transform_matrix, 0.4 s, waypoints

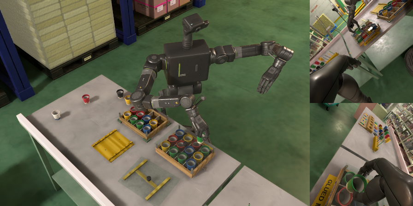R 560 -49 1005, 0 0 -100, 89 46 0, 39, tips 15 19 125, 24 73 126, 6 73 126, -10 42 60, -21 40 54. L 354 400 1117, 0 0 -100, -50 87 0, 96, tips 15 12 123, 21 -106 124, 4 -106 125, -13 -107 122, -28 -104 102. Base. Camera 1642 -449 2265, -74 10 -66, 17 99 -4
right matrix: -0.458 0.889 0.001 0.560 0.889 0.458 0.003 -0.049 0.002 0.002 -1.000 1.005; gripper: 0.039; thumb: 0.015 0.019 0.125; index: 0.024 0.073 0.126; middle: 0.006 0.073 0.126; ring: -0.010 0.042 0.060; little: -0.021 0.040 0.054
left matrix: -0.867 -0.498 -0.001 0.354 -0.498 0.867 0.004 0.400 -0.002 0.004 -1.000 1.117; gripper: 0.096; thumb: 0.015 0.012 0.123; index: 0.021 -0.106 0.124; middle: 0.004 -0.106 0.125; ring: -0.013 -0.107 0.122; little: -0.028 -0.104 0.102
base: 0.000 0.000 0.000

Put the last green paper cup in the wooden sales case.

right matrix: -0.458 0.889 0.004 0.558 0.889 0.458 -0.002 -0.049 -0.004 0.002 -1.000 1.006; gripper: 0.025; thumb: 0.015 0.024 0.124; index: 0.024 0.071 0.125; middle: 0.006 0.070 0.125; ring: -0.010 0.041 0.060
left matrix: -0.867 -0.498 0.000 0.353 -0.498 0.867 0.004 0.399 -0.002 0.004 -1.000 1.118
base: -0.053 0.012 -0.135
